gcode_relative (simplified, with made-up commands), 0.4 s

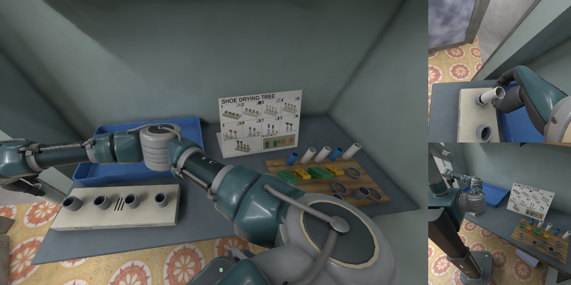R 597 255 1040, 0 0 -100, 92 39 0, 24, tips 15 25 124, 24 64 125, 6 65 125, -10 43 56, -22 42 51. Base. Head -37 48. Camera 118 -47 1476, 53 -40 -75, -60 -80 0

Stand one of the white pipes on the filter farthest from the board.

G91 G1 X0.4 Y1.0 Z-9.1 A0.0 B0.0 C0.0 S9.7
